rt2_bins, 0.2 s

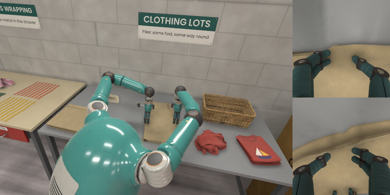R 598 58 60, 0 -1 -100, -80 -60 1, 49, tips 0 -34 145, 12 32 147, -12 32 147. L 479 225 20, 0 0 -100, 80 60 0, 50, tips 0 34 145, 12 -33 146, -12 -33 147. Base. Camera -234 -496 828, 59 62 -52, 74 -67 4

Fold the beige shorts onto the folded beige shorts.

0 123 133 118 128 128 128 155 128 128 128 128 128 128 128 128 128 128 128 128 128 128 128 152 128 128 128 128 128 128 128 128 128 128 128 128
